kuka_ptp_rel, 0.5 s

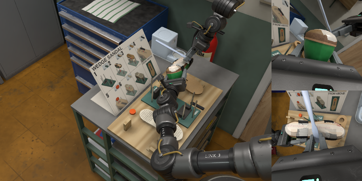R joints 108 39 -115 120 -53 -14 -26, 540 -195 299, 38 24 -89, 27 -95 -14, 17. L joints 51 18 -80 85 -4 9 -100, 554 -125 242, 24 -97 -6, -85 -24 47, 73. Torso joints 877. Base. Camera 251 726 1096, 36 -56 -74, -85 -53 0

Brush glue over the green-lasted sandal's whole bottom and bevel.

R: PTP_REL {A1 3.74, A2 6.17, A3 0.25, A4 4.11, A5 -2.70, A6 2.43, A7 -1.51}
R: GRIP(0.1)
L: GRIP(65.0)
